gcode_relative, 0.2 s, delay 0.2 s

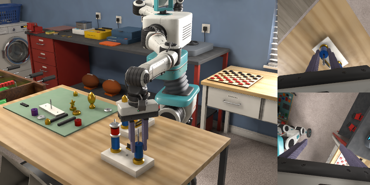R 138 -506 1093, 0 0 -100, 0 -100 0, 128. L -124 791 947, 0 -1 -100, 75 66 0, 30. Base. Camera -508 1646 1506, 38 -85 -35, -92 -40 -1

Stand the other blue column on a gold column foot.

T2 G91 G1 X-0.3 Y0.0 Z-1.1 A0.0 B0.0 C0.0 S44.5
